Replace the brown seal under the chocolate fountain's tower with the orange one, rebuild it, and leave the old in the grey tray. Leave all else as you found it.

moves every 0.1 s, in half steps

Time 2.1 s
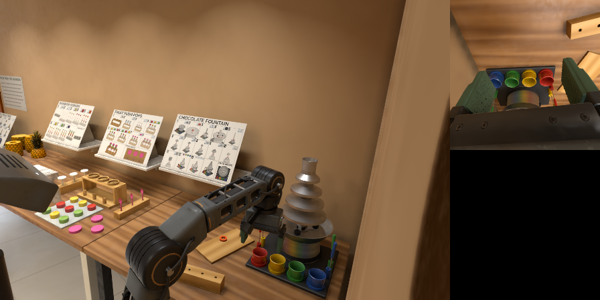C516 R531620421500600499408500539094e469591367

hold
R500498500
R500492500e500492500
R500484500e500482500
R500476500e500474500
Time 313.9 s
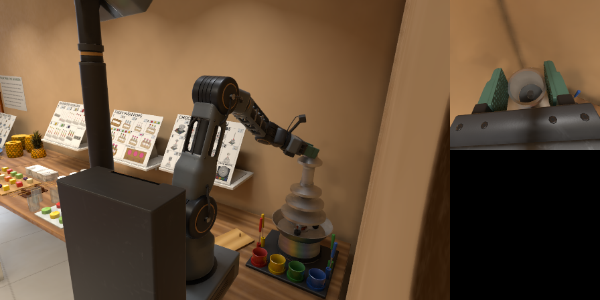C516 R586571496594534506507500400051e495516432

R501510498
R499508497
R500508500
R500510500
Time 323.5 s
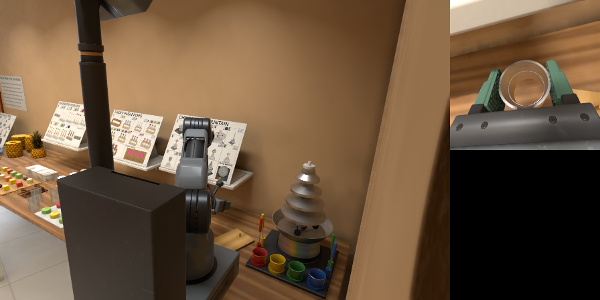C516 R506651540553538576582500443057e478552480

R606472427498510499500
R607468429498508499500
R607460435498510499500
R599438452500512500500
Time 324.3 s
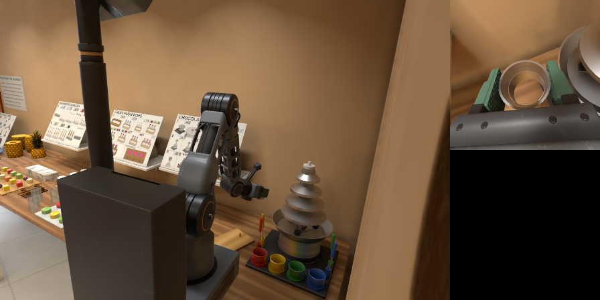C516 R545621522568538562568499426057e498528457

R566384487500530500500
R565384482500530500500
R565388476503530499500
R569392471503530499500
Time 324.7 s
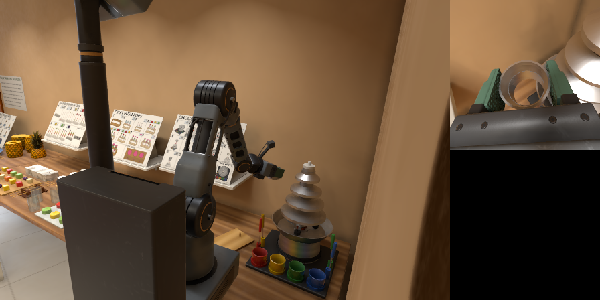C516 R559597517580537546550500413057e494519442

R571394465501530498500
R574396458501530498500
R576404452501532498500
R575420441500534500500
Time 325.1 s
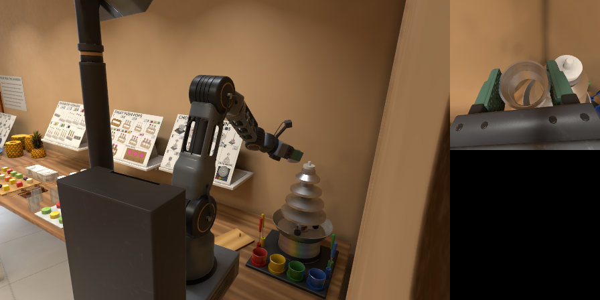C516 R575576508589536527529501404057e493515433

R571438436500534500500
R556464441500532500500
R539488454499526502500
R520516473497516501500
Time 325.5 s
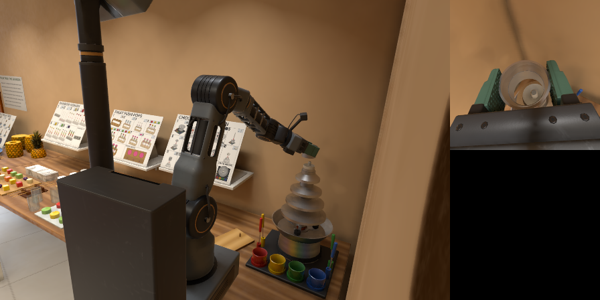C516 R586570497592538508509500400057e494515431

R508532490
R501526498
hold
hold
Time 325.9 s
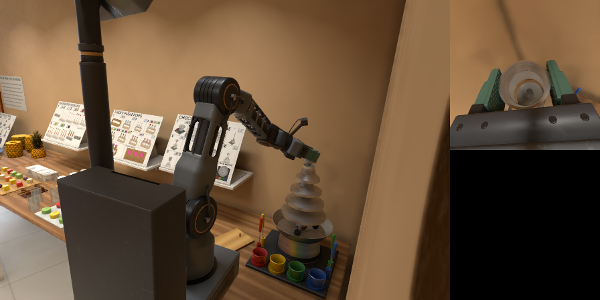C516 R587574496592537507507500400057e496516433

hold
R501512503
R502520501
R502516501
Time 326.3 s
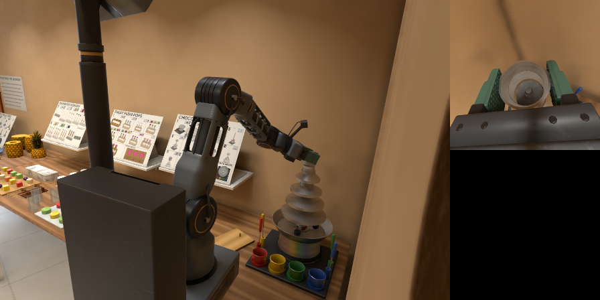C516 R587576496592537507508500400057e496516434

R500506500
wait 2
R500500500
R501504498
R501508498
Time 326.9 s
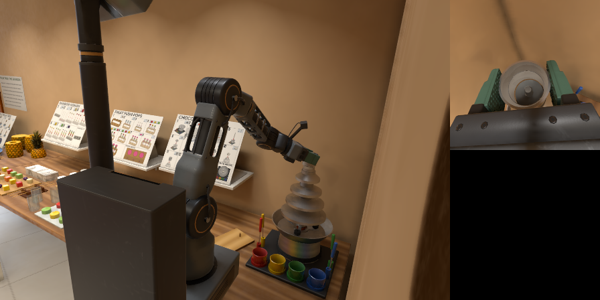C516 R587577496592537507508500400057e497517434

R502510501500502500500
R502510501
R500510500
R500510500
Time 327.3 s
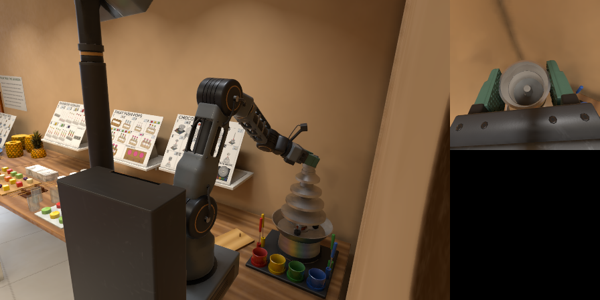C516 R587579496593537506507500400057e497517435

R500510500
R500510500
hold
hold
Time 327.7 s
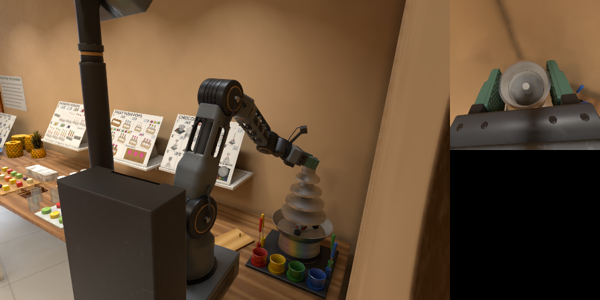C516 R587581496593537506507500400057e498517436

hold
R500504500
R500510500
R500512500
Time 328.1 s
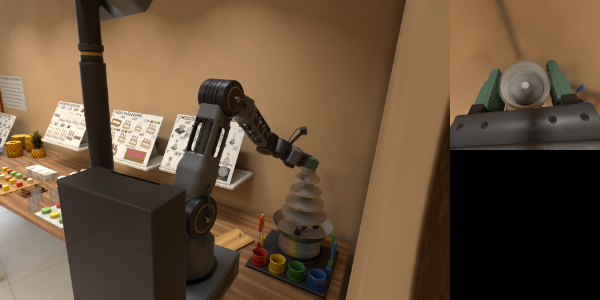C516 R587582496593537506507500400057e498518436

R500510500
R500514500
R500516500
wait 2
R500508500
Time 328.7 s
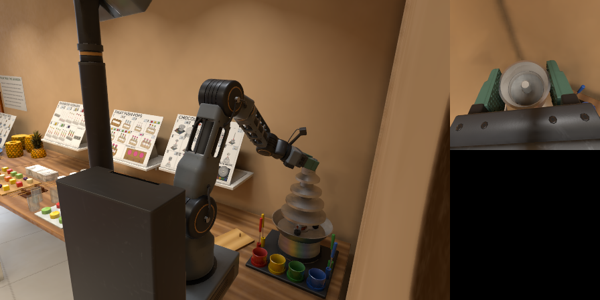C516 R587582496593537506507500400057e499518437

R500504500
R500500500
R500496500
hold
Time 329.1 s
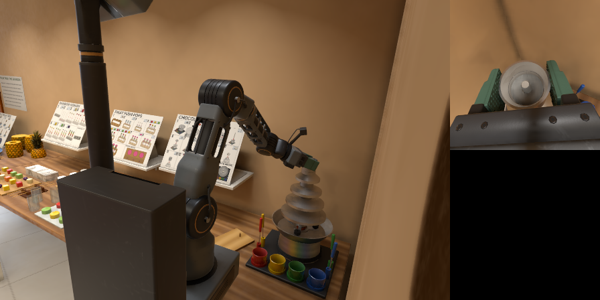C516 R587582496593537506507500400057e498518436

hold
hold
R500498500
R500502500500500500521
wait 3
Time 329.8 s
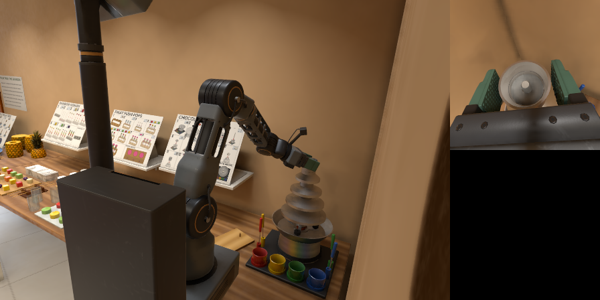C516 R587582496593537506507500400068e498518436

hold
hold
hold
hold
R500480500
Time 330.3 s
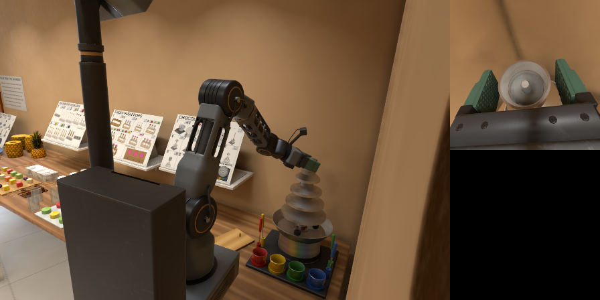C516 R587582496592538506507500400078e499518436

R498460499
R486444497
R471442498
R444452497
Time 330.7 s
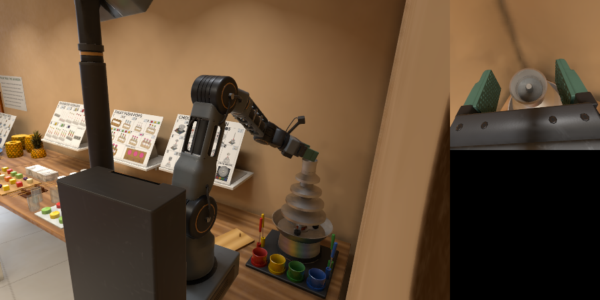C516 R583571496593537506507500400078e494515432

R419468495
R409478494
R413482495
R432486495500500500500
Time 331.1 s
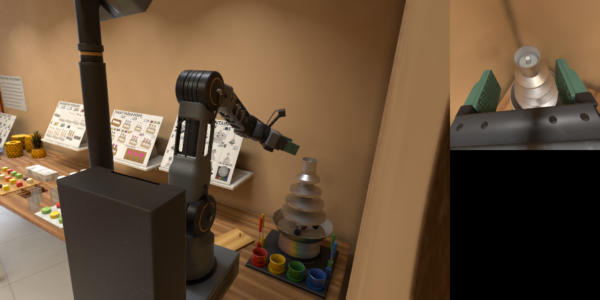C516 R564566495593537506507500400078e486512423

R453490496
R475496498
hold
hold
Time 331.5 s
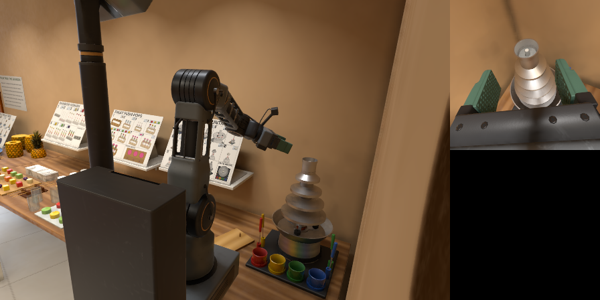C516 R559565494593537506507500400078e483512420

hold
hold
hold
hold
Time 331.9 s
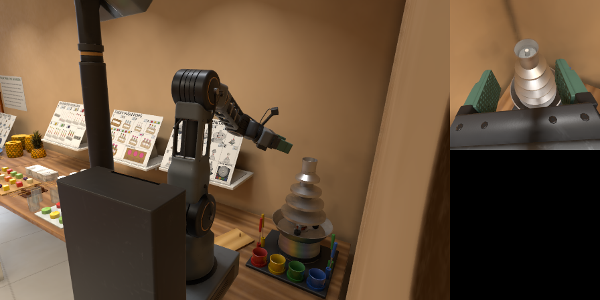C516 R560565494593537506507500400078e484512420

hold
hold
hold
hold
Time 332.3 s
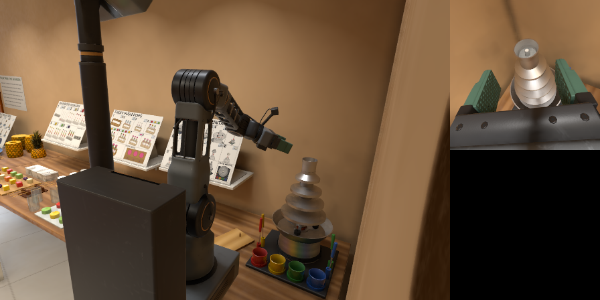C516 R560565494593537506507500400078e484512420

done
